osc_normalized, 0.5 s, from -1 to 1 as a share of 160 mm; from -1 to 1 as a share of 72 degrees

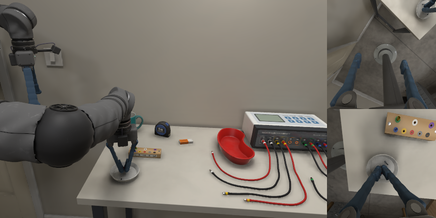R 573 -272 845, 1 0 -100, 85 -53 0, 0. L 416 11 1074, 0 0 -100, -35 -94 0, 124. Camera 201 -815 1347, 67 64 -39, 70 -72 2

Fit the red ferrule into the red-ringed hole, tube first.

[0.006, -0.011, -0.010, 0.003, -0.005, -0.490, 1.00, 0.000, 0.000, 0.000, 0.000, 0.000, 0.000, -1.00]
